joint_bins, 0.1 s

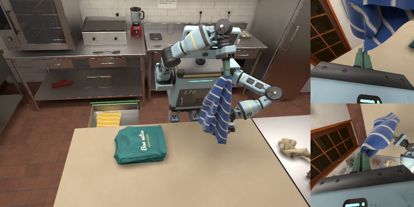R joints 156 5 -81 54 102 -105 -35, 456 -25 1523, 55 9 -83, -84 3 -55, 4. L joints 105 44 -129 131 -35 -60 -89, 462 90 1028, 83 -54 -14, -54 -70 -46, 2. Torso joints 490. Base. Camera 1169 -465 2004, -74 11 -67, 12 99 3

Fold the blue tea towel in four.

127 133 129 135 130 128 131 5 136 140 127 127 121 153 139 7 128 128 128 128
